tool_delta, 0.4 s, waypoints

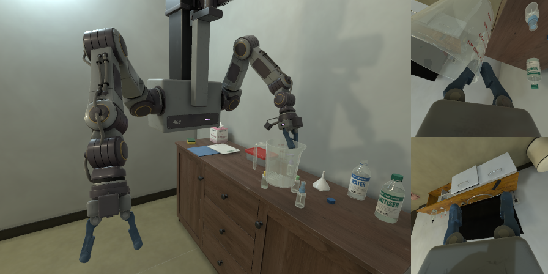R -161 297 314, 16 89 -42, 93 0 37, 72. L 327 203 714, 11 88 -47, 86 15 49, 2. Base. Camera 1288, 1 25 97, 100 -4 0

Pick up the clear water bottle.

R500501500500500500500 L499500500500500500498 B512509591
